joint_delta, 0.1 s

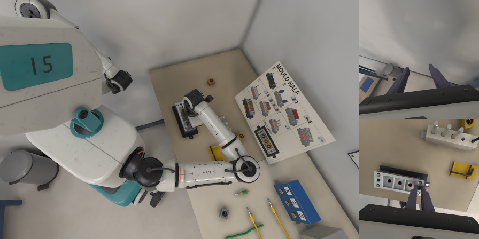R joints 83 58 -77 127 -89 98 106, 357 -228 961, 0 -1 -100, -60 -80 0, 12. L joints 142 9 -122 128 -53 95 162, 274 227 1066, 1 73 -69, 96 -21 -20, 67. Torso joints 370. Base. Camera 34 -355 1780, 36 21 -91, 52 -85 1

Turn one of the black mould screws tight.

R510501488500503494504510 L499499499500499499501500 T501 B500500500
